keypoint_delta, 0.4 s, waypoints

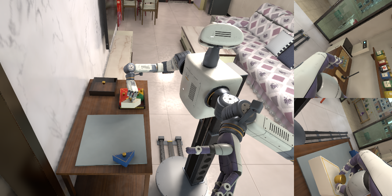R -71 884 1070, -24 94 -22, 53 -6 -84, 8, tips 14 29 124, 16 59 125, 6 44 71, -9 38 59, -21 39 57. L 150 412 233, -92 7 -39, -39 -36 85, 96, tips 15 12 123, 21 -106 124, 4 -106 125, -13 -107 122, -28 -104 102. Base. Camera 1048, 3 63 78, 100 -5 0

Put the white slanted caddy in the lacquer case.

R474504598507500492500501506t504530487i505472486m500500500r500500499l501500500 L500500500500500500500500500 B500500500
